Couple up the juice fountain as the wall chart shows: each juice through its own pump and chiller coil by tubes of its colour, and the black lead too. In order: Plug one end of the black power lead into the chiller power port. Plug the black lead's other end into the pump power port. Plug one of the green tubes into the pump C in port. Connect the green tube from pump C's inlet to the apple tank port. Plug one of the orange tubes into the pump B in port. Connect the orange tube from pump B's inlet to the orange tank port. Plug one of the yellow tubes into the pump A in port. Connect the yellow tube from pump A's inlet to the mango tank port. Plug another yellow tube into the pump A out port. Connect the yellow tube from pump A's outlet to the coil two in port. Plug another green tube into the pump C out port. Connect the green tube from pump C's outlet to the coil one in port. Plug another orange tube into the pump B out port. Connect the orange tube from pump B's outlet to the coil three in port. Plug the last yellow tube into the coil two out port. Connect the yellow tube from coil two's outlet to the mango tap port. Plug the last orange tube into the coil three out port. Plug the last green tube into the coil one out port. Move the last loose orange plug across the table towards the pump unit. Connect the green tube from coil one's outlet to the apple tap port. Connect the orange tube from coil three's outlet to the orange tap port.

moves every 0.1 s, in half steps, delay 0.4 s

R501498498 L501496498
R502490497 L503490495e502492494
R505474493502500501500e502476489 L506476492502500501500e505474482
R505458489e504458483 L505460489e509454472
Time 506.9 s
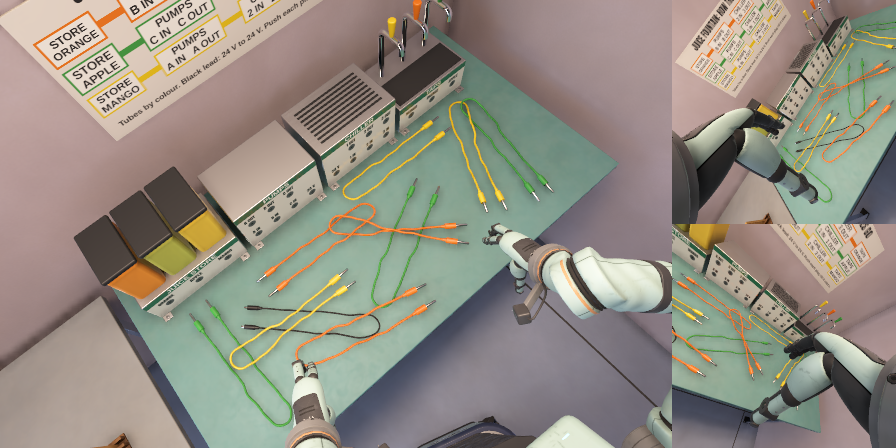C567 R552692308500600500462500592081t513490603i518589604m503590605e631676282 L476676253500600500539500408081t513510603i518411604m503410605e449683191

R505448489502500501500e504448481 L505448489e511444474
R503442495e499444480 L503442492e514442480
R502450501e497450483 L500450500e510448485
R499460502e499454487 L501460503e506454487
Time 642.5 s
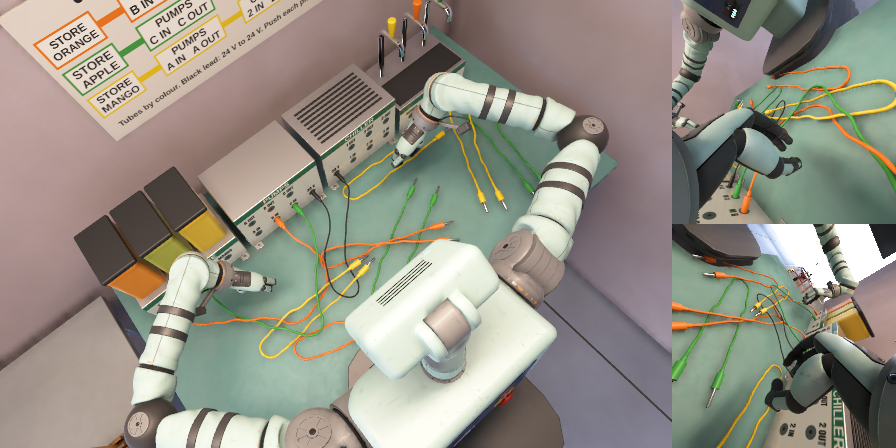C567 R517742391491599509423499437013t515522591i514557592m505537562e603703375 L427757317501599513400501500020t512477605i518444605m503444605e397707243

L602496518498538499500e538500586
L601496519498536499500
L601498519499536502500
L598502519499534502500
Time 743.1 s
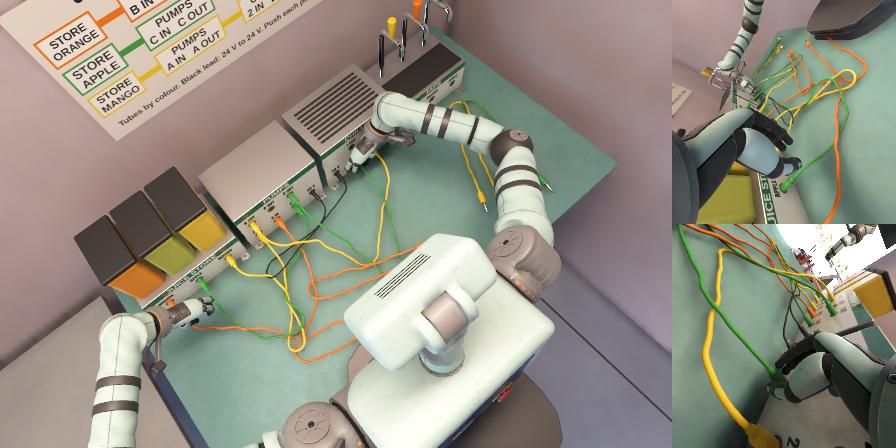C567 R489766402491599510421499438021t512523604i518556605m504556605e575724383 L399742298493599510423501436020t512477605i518445605m503444605e402688212

hold
hold
R498498499500498500500t500503500i500496500m500497500
Rt500505500i500494500m500496500
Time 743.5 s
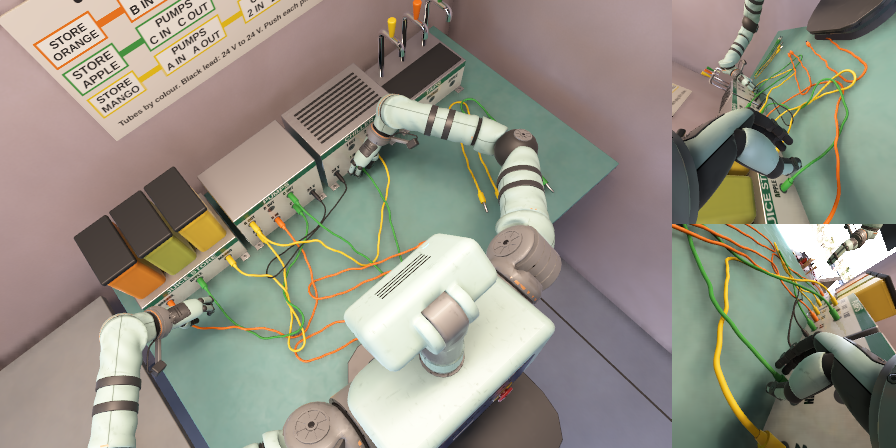C567 R491766400491599509422499437021t512523604i518556605m504556605e577724383 L399742298493599510423501436020t512477605i518445605m503444605e402688212

Ri500494500m500496500
Rt500505500i500494500m500496500
Rt500504500i500494500m500496500
Rt500504500i500494500m500496500
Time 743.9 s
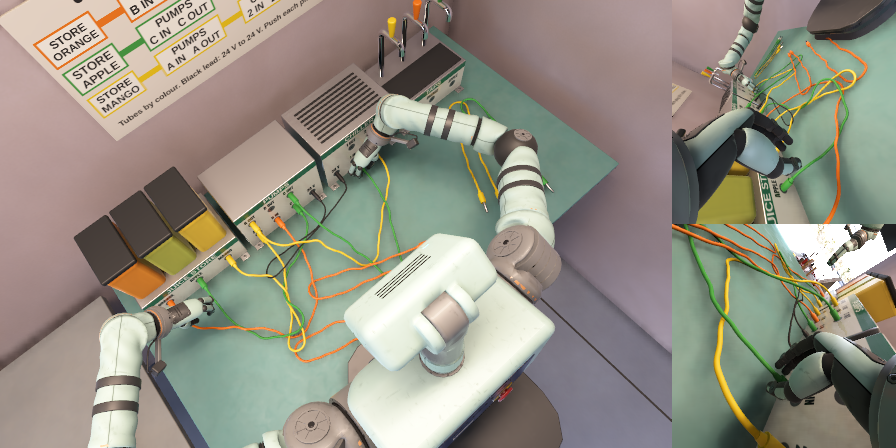C567 R491766399491599509423499437018t513524604i518554606m504555605e577724383 L399742298493599510423501436020t512477605i518445605m503444605e402688212

Rt500501500m499500500
Rt502518494i499488495m500494498
R499498502t504533483i498478488m501488495
R496498505t507542472i497471481m501484492
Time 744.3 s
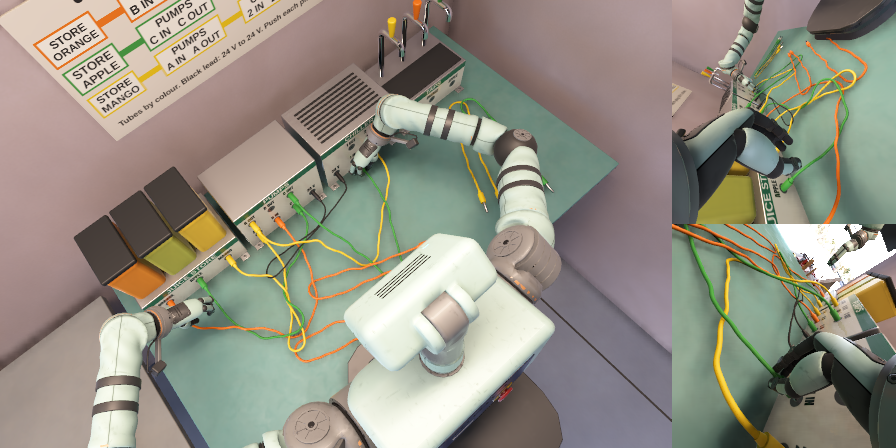C567 R491766399491599509423499436008t513528605i518548606m504551605e577724383 L399742298493599510423501436020t512477605i518445605m503444605e402688212

R494496511
R490496515t506540473
R487498515
R486498517t506540473m501484492
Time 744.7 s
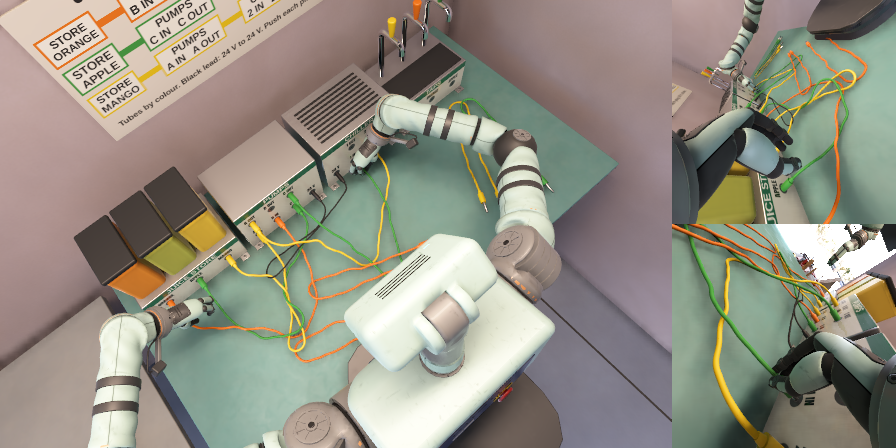C567 R491766399492599509423499436004t513531604i518545606m504549605e577724383 L399742298493599510423501436020t512477605i518445605m503444605e402688212

R489498517
R490496515
Rt506541473i496470482
hold
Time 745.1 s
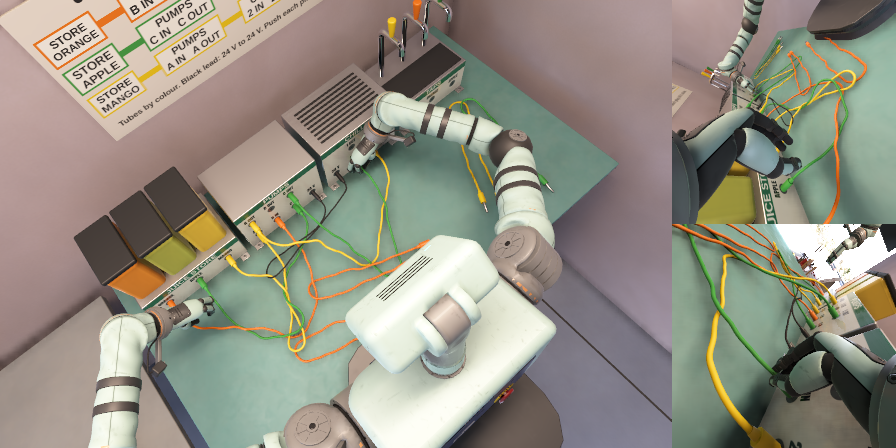C567 R489766401492599509423499436003t513532604i518545606m503549605e574724383 L400742298493599510423501436020t512477605i518445605m503444605e401688212

hold
R495500509t505540474 L506502505500504500500
R499500504t502528486i497481490m504490495 L519504508498510499500
Rt499506497i499499498m503500499 L538506514498520499500
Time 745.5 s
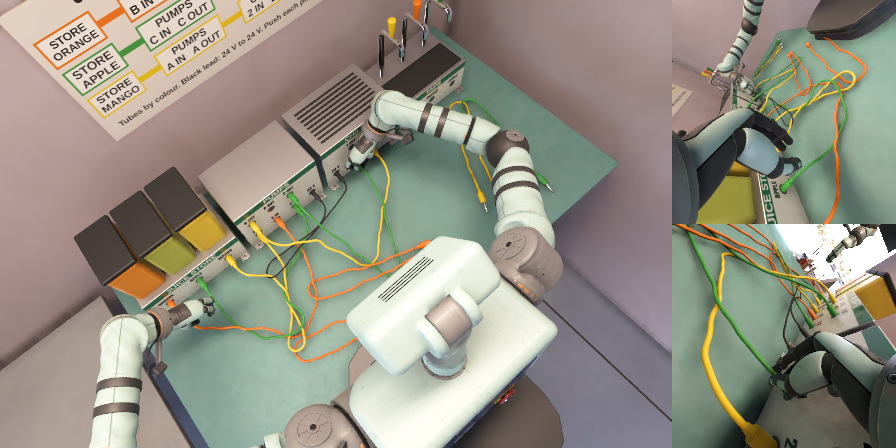C567 R488766402492599509423499436003t514531604i519545606m500549605e572724384 L400741298493599510423501436020t512477605i518445605m503444605e401688212

Rt498493500i500510500m502506500 L556506518498528499500
Rt497491500i499510499m501506500 L564508520498534499500
R499496502t496491500i499510499m501506500 L567510519498536499500
R503484497t497493500i499504499m501503500 L570510519498536499500
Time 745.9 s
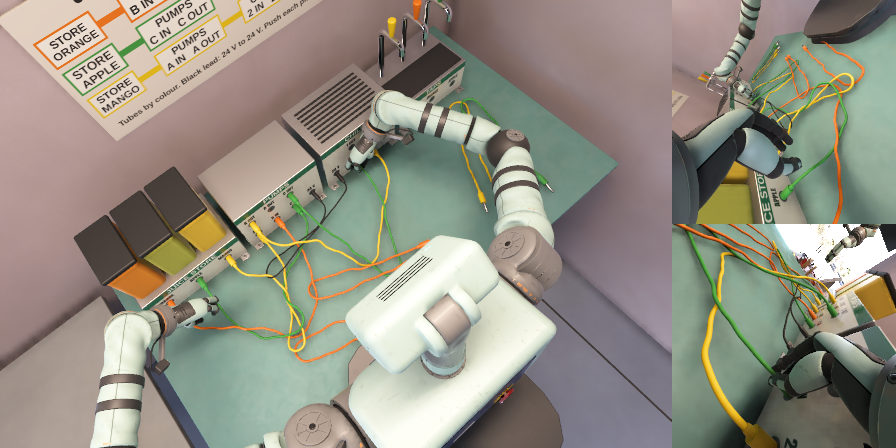C567 R488766402492599509423499436004t515531604i519545606m502549605e573724384 L403742299494599510419501441020t512477605i518445605m503444605e401689213

R508468494t499498500i500501500m500501500 L571508520498536499500
R527450486t500501500m500499500 L573508519498536499500
R551438480 L573508519498536499500e493514559
R572436476i500499500 L571508518498536499500
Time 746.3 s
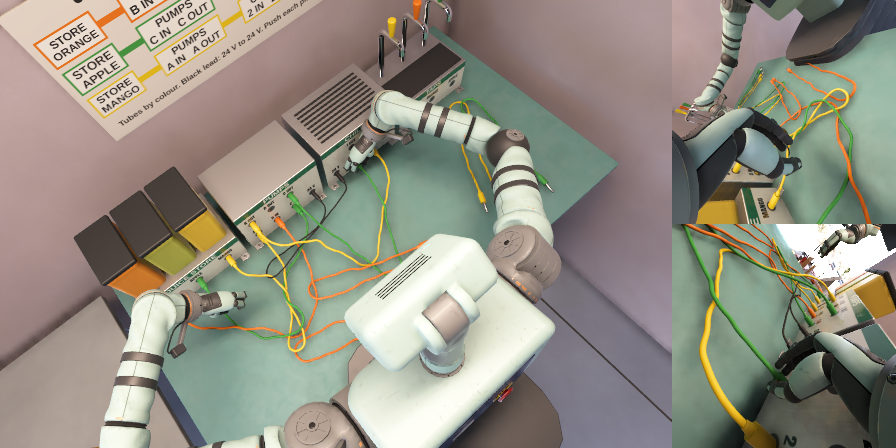C567 R488766403491599510423499437021t513523604i518556605m503556605e573725384 L417745304497599510407501464020t512477605i518445605m503444605e398693220

R583440475 L570508519499536502500
R583444475 L571510520500534500500
R575450479496500499500 L571510520498534499500
R555464484 L570508519497536500500
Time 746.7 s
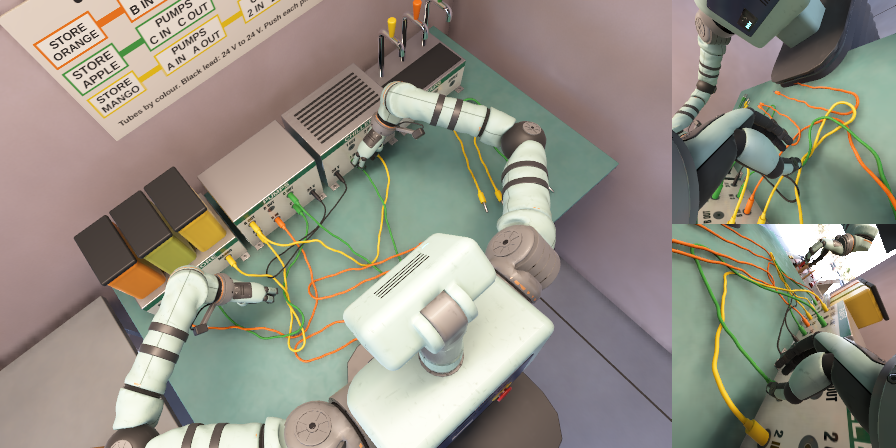C567 R496755400491599510423499437021t512523604i518556605m504555605e580719384 L433747308500600509400501491020t512477605i518445605m503444605e396697233

R535478490 L570510519497536500500
R517488496 L569510521500536500500
L570508519500534500500
L570508519500534500500
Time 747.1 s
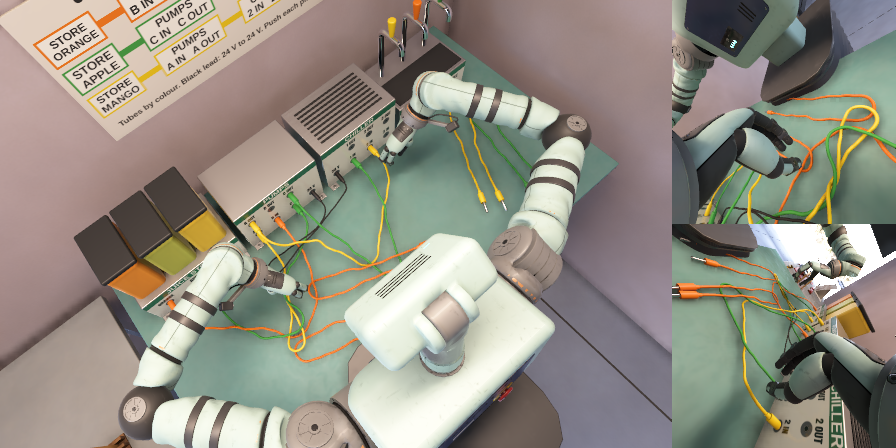C567 R511744395491599509422499437020t512523604i518555605m504555605e597708379 L447750312502600507401501516020t512477605i518445605m503444605e397701249

L570508519500536500500
L571510518499536502500
L571510518499534502500
L568508518500534500500
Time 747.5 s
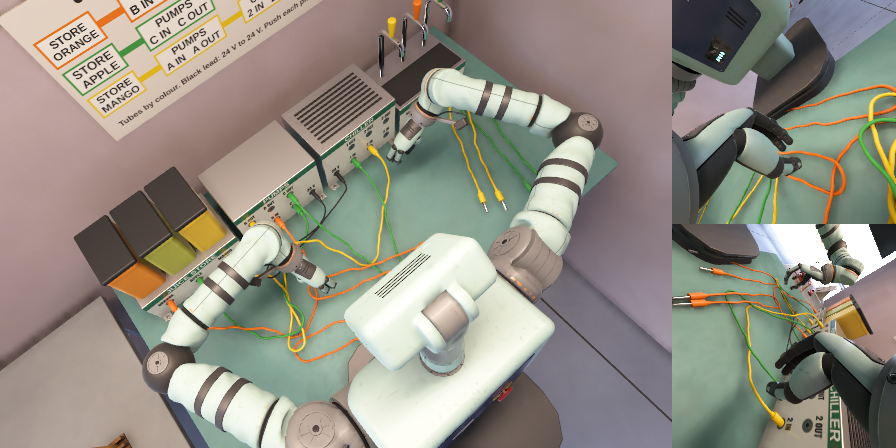C567 R516742394491599508423499437020t512523604i518555605m504555605e601704378 L465753318503600505411501545020t512477605i518445605m503444605e402705267

L568508518500536500500
L570508519500536500500
L570510519500534503500
L566510518502532501500
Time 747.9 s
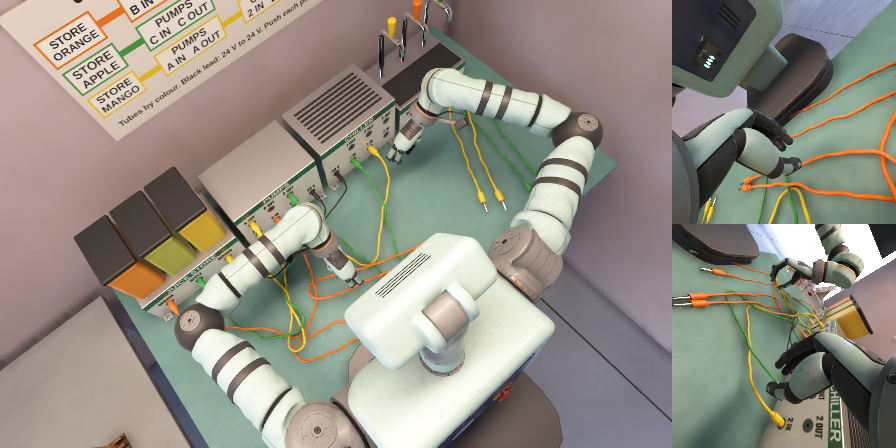C567 R516742394492599508423499437020t512523604i518555605m504555605e601704378 L481756322503600502427501568020t512477605i518445605m503444605e414707285

L558510515502530501500
L539514506502520501500
L520514501501510498500
R498496496 L507508501501504498500
